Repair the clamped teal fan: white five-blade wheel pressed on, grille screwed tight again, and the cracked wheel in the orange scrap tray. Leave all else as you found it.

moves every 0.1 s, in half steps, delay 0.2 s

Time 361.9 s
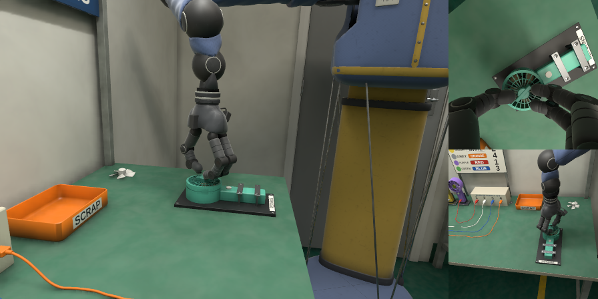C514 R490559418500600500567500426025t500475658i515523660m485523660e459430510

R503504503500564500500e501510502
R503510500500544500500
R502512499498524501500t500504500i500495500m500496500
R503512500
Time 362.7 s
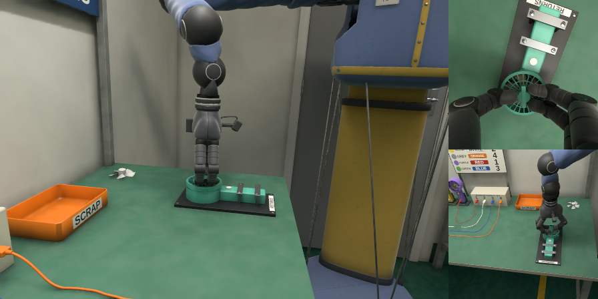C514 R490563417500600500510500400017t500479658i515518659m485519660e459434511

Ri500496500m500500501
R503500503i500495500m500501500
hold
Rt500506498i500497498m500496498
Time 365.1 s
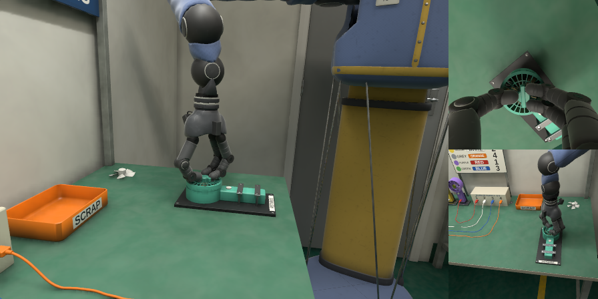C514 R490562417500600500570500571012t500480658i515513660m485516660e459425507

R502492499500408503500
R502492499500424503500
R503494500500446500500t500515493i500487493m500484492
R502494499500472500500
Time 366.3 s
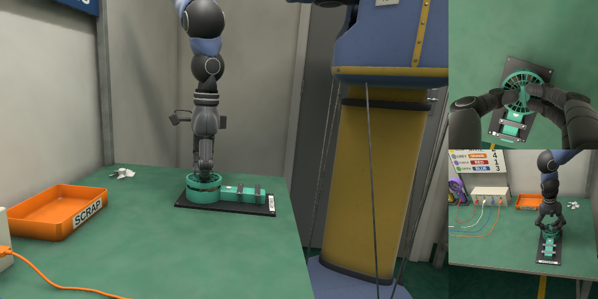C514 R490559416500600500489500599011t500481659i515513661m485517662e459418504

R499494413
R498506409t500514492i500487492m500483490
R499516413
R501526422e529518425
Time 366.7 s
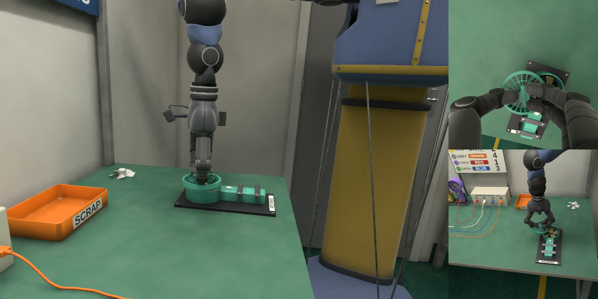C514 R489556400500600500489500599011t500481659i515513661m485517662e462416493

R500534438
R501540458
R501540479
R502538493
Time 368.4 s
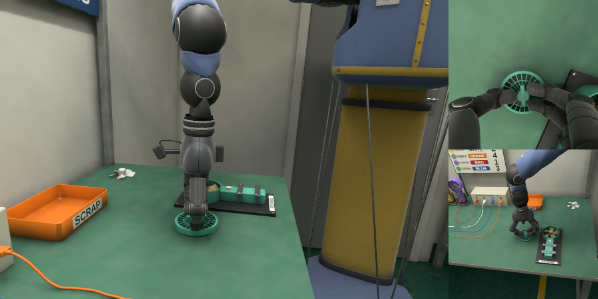C514 R488570383500600500489500599019t500477659i515516661m485520662e470425472

R506448545500554500500i500501499m500500499
R504458556500568500500e478494555
R504472559500572500500
R507480559500574500500
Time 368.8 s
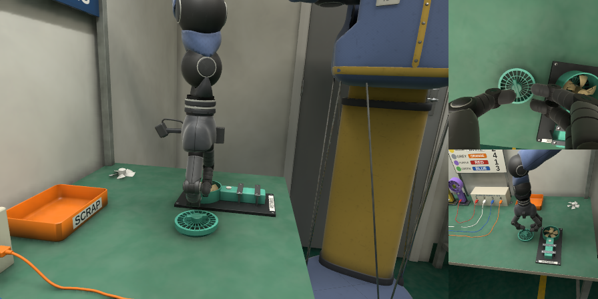C514 R488560388500600500512500599025t500476659i515523661m485523661e466422481

R507486559500576500500
R504490559502576499500
R504494559502574499500e488510551
R506498557500572500500e489510550
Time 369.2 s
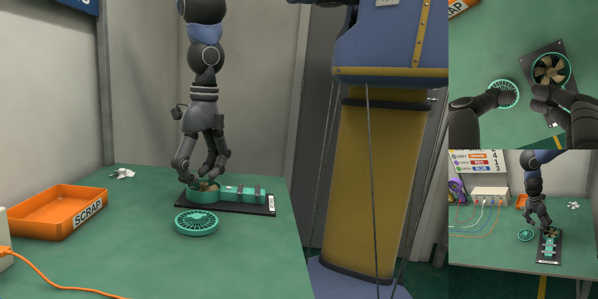C514 R489556401499600499563501577024t500476659i515522660m485523660e462423494

R506500555500568500500e491510546
R504504543500554500500
R503504529500536500500
R504502515500518500500
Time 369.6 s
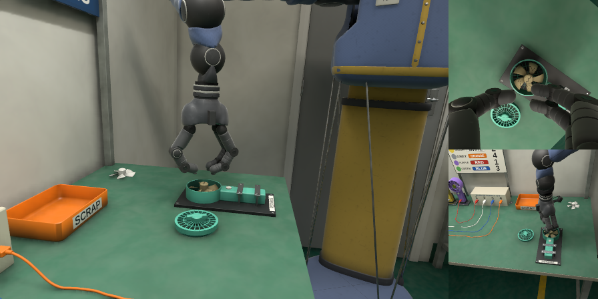C514 R490556413500600500594500533024t500476659i515522660m485523660e459424506

R504500505
hold
hold
hold
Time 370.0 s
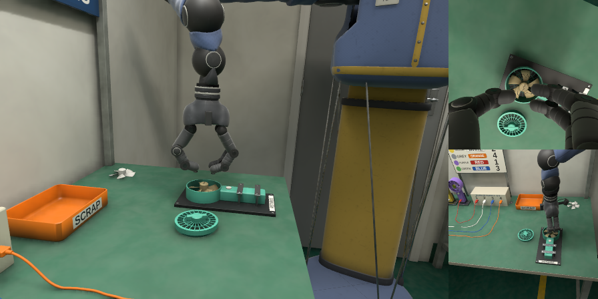C514 R490557417500600500599501516024t500476659i515522660m485523660e459426509

R503518503
R504538502
R504542502
R503534500500500500500
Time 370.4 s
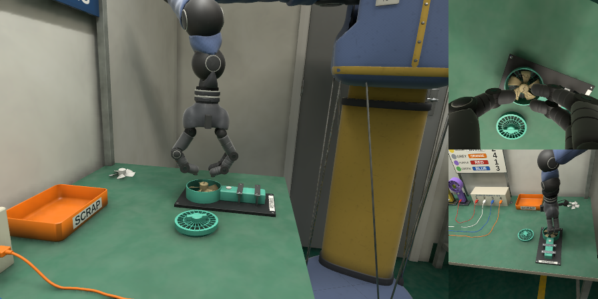C514 R490560417500600500599500516024t500476659i515522660m485523660e459427509

R503524500
R504516502
R503506500
hold
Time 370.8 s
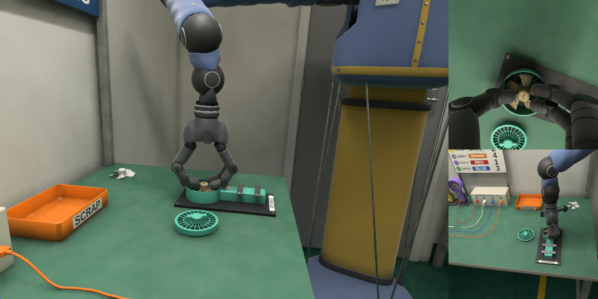C514 R490567417500600500599500516024t500476659i515522660m485522660e460431507

Rt500505500i500496501m500496501
hold
Ri500496501m500496501
Rt500499500i500495500m500495500
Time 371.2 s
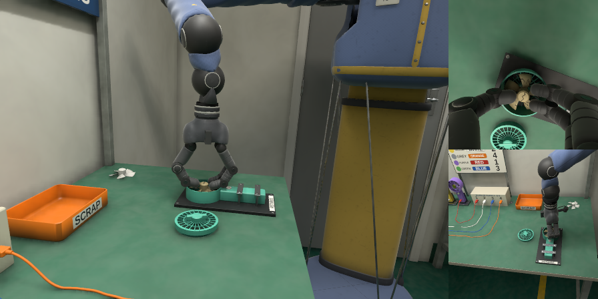C514 R490568417500600500599500516020t500478659i515520660m485520660e460431507

Ri500495500m500495500
Ri500495500m500495500
Ri500495500m500495500
Ri500495500m500495500
Ri500495500m500495500
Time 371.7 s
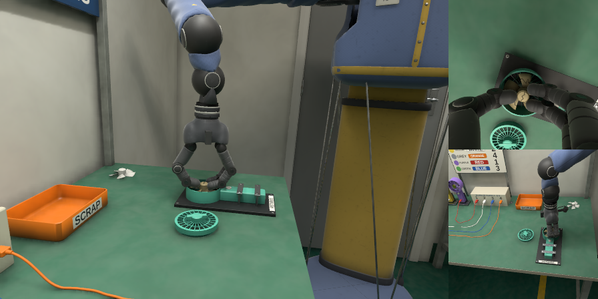C514 R490568417500600500599500516015t500478659i515515660m485515660e460431507

Ri500499500m500495500
Rt500502500i500499499m500500499
Rt500511495i500492495m500494496
Rt500519490i500485492m500487492
Rt500523485i500480488m500482489
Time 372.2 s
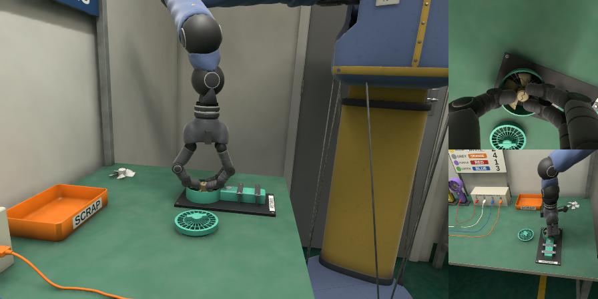C514 R490567417501600500599499516012t500478659i515513661m485511660e460431507

Rt500522486
Ri500479488m500482490
Rt500522487m500483490
hold
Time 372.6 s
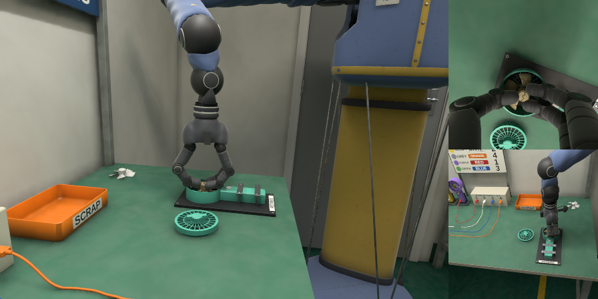C514 R490568417501600500599499516008t500481657i515513660m485510659e460431507

hold
R501496502
R501490502
R503486503
R504482502t500521486i500477486
R504478502t500523485i500475484m500480487
R504474502
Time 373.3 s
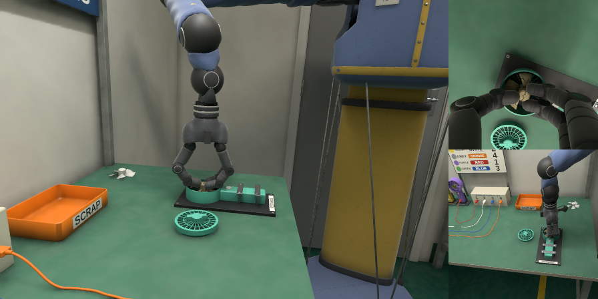C514 R490567417500600500599500516007t500482658i515514661m485510660e459431507

R504482502e499488498
R502486499e499490498
R502484499
R502480499
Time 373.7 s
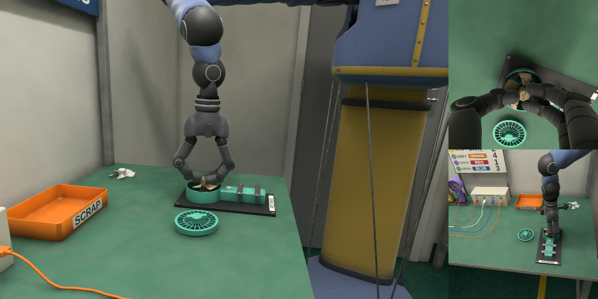C514 R490563417500600500599500516007t500483658i515514662m485509660e459429508

R503478500
R503480503
R501486502
R503492500
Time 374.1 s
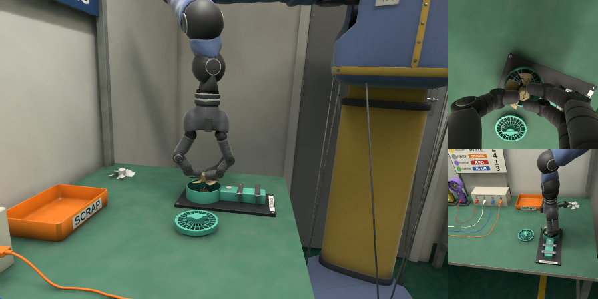C514 R490560417500600500599500516007t500483658i515514662m485509660e459427509

R503496500
hold
hold
R492488496492508509500t500521487i500476484m500482489
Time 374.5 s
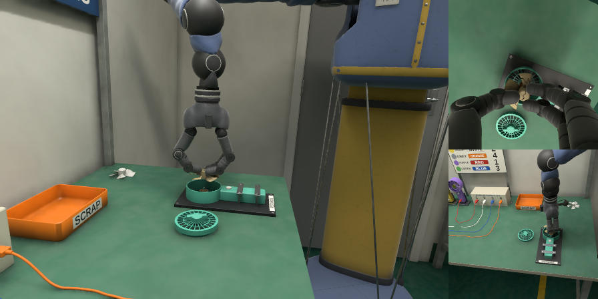C514 R490558417500600500599500516007t500483658i515514662m485509660e459426509

R481480492483518517500t500518490i500479486m500484491
R474482490477524519500t500516491i500480487m500486492
R470488489475526520500t500515492i500481488m500487493
R465490485472528520500t500514493i500482489m500488494
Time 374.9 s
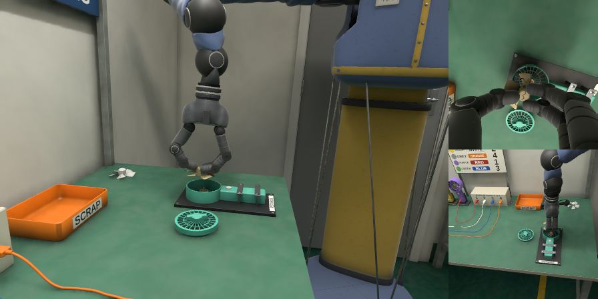C514 R487556416491599492599509507007t500482658i515514662m485509660e458426512

R462490482470530517500i500483489m500489494
R456492481470534514500t500513493e496508539
R448492478468538511500e499510534
R436492472467544504500t500512494e501514533
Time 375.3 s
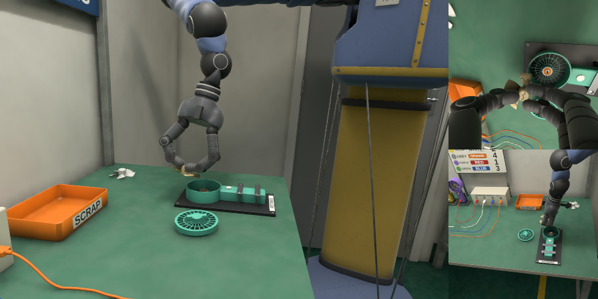C514 R477555412475594476596521482007t500482659i515513662m485509660e457428520

R424494467468552495500m500490494e498518530
R414492462469556487500i500484490m500490495e501512514
R410494460472558482500e501512502
R408492457474560478500e501512494
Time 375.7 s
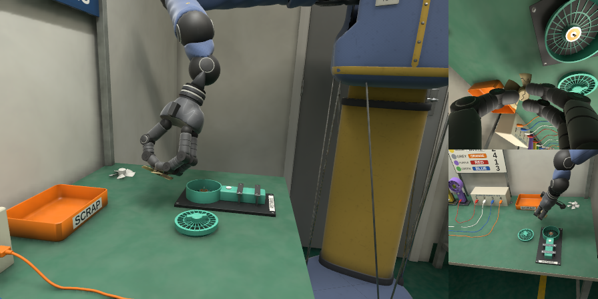C514 R462554405464587467582513445007t500482659i515513662m485509660e457430526

R412496459475558476500e503514482
R414496462484554474500
R421496464493550469500
R433496469502544470500
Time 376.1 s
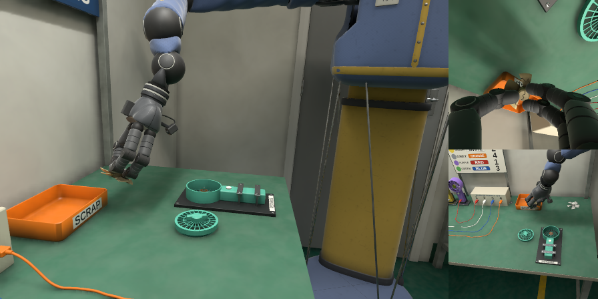C514 R441553396465588467550488414007t500482659i515513662m485509660e458432524

R443496474507538471500t500512495i500483489
R451494475513534471500
R457494479516532472500
R464498481518528475500
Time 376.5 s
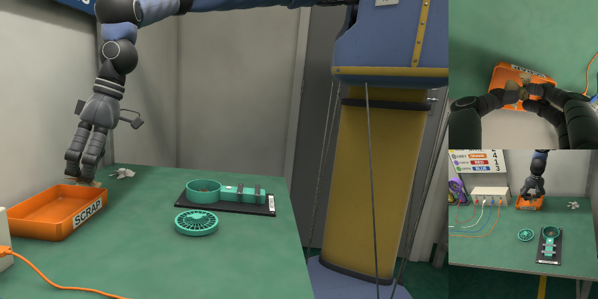C514 R426554389478595479516482403007t500482659i515513662m485509660e459434511

R466500484519524476500e542500365
R473500486518520480500e548492363
R478496489515516487500e552500377
R492496496509508495500
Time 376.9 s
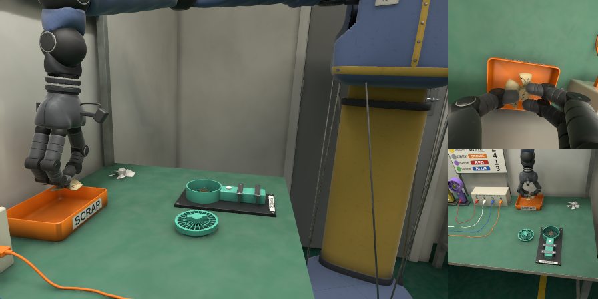C514 R418555385496600494494494400007t500481659i515513662m485509660e465435488

R500496500
R503496503501500502500
hold
hold
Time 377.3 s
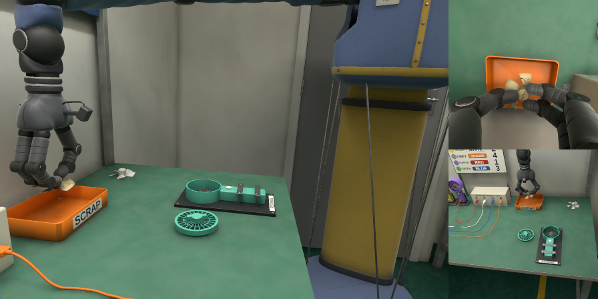C514 R416555384500600500488500401007t500481659i515513662m485509660e471434474

hold
R502516506
R503538510500502500500
R504550507
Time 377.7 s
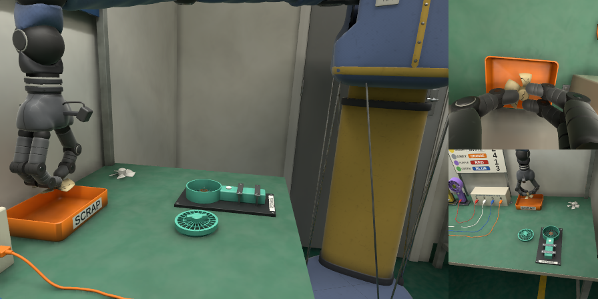C514 R416555384500600500488500401007t500481659i515513662m485509660e471434473

R504552502
R503546500
R504536502i500483488m500491495
R504524502
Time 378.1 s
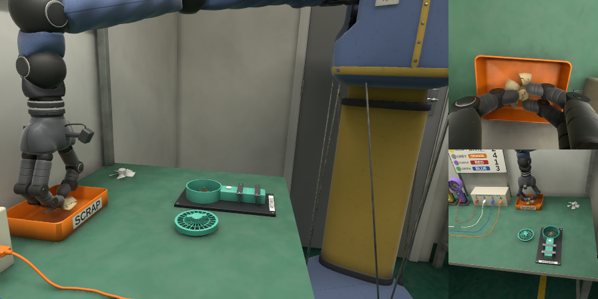C514 R416567385500600500487500401007t500481659i515513662m485509660e474440470

R505514503
R505506503
hold
hold
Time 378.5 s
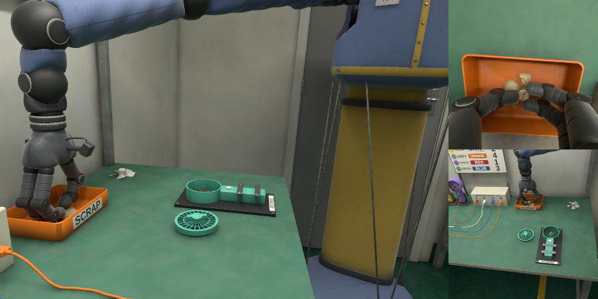C514 R416572385500600500487500401007t500481659i515513662m485509660e476445467

Rt500506498i500491495m500496498
R505498503t500500501i500499500m500499500
R505496503t500498500i500502500m500501500
Rt500497500i500503500m500503500
R504496505t500496499i500504499m500504499
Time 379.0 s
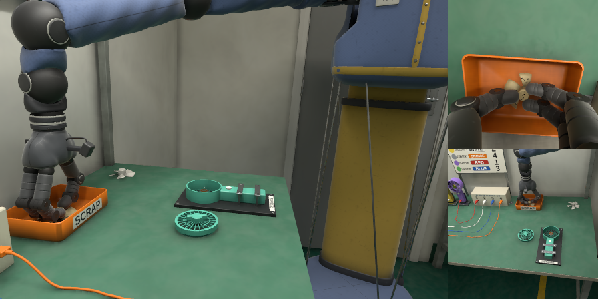C514 R416572385500600500487500401008t500481659i515513662m485509661e476445467

R504490505t500493499i500509499m500512499
R504472502i500509498m500514499
R505454503t500498500i500506499m500509500
R506448511495500507500t500502500i500501499
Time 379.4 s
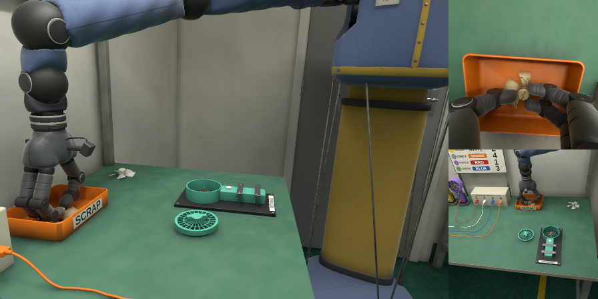C514 R416572385500600500487500401017t500476659i515518661m485514660e475444468

R507450521490498516500
R508462532487496521500m500499500e455492612
R509476536483496527500
R510486541482496528500
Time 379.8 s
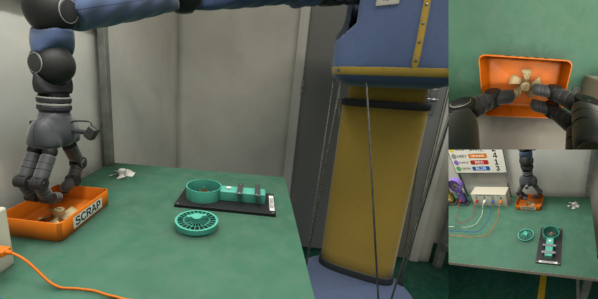C514 R416562387494600497488496401026t500475658i515523660m485523660e468438482

R511488545482494528500
R513490554482492528500
R515490565482492528500
R516490583486492524500
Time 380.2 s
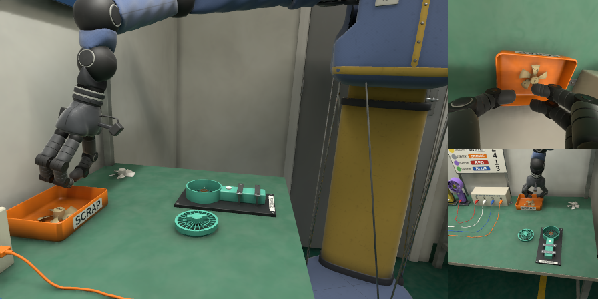C514 R417559395473595484494482402024t500476658i515523660m485523660e460437509

R516492595494490518500
R514492599499488511500e500482601
R514496602504488505500e502476591
R513496601507490499500e504476584
